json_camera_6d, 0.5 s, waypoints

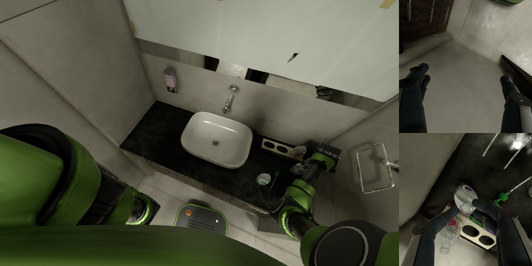R 632 183 850, 0 52 85, -94 30 -18, 24, tips 0 -21 145, 12 20 147, -12 20 147. L -551 291 800, -17 42 89, -5 90 -43, 126, tips 0 75 145, 12 -74 147, -12 -74 146. Base. Camera 955, 0 -52 -85
{"right": {"position": [0.632, 0.183, 0.850], "rotation": [0.347, 0.800, -0.489, -0.938, 0.295, -0.183], "gripper": 0.024, "thumb": [0.000, -0.021, 0.145], "index": [0.012, 0.020, 0.147], "middle": [-0.012, 0.020, 0.147]}, "left": {"position": [-0.551, 0.291, 0.800], "rotation": [0.985, 0.114, 0.133, -0.046, 0.901, -0.432], "gripper": 0.126, "thumb": [0.000, 0.075, 0.145], "index": [0.012, -0.074, 0.147], "middle": [-0.012, -0.074, 0.146]}, "base": [0.000, 0.000, 0.000]}

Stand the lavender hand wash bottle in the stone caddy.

{"right": {"position": [0.632, 0.183, 0.850], "rotation": [0.347, 0.801, -0.488, -0.938, 0.295, -0.183], "gripper": 0.001, "thumb": [0.000, -0.013, 0.143], "index": [0.012, 0.011, 0.145], "middle": [-0.012, 0.012, 0.145]}, "left": {"position": [-0.551, 0.291, 0.800], "rotation": [0.985, 0.114, 0.132, -0.046, 0.900, -0.433], "gripper": 0.126, "thumb": [0.000, 0.075, 0.145], "index": [0.012, -0.074, 0.147], "middle": [-0.012, -0.075, 0.146]}, "base": [0.000, 0.000, 0.000]}
